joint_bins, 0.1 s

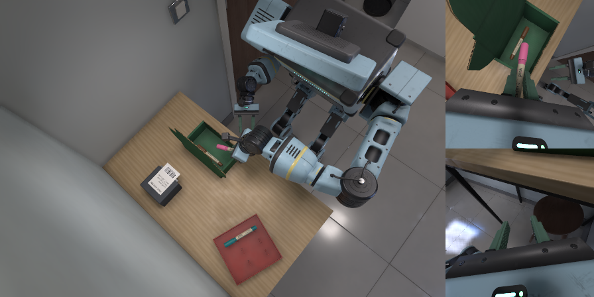R joints -11 2 3 137 43 -58 130, 321 -158 745, 62 53 -57, 65 -76 0, 44. L joints 124 18 -93 102 -91 62 13, 486 -67 972, 16 -43 -89, -95 -31 -2, 14. Torso joints 397. Base. Camera 728 247 2040, -19 -31 -93, -68 73 -10

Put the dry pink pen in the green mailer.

128 128 128 128 128 128 128 103 123 112 128 108 131 127 109 27 128 128 128 128
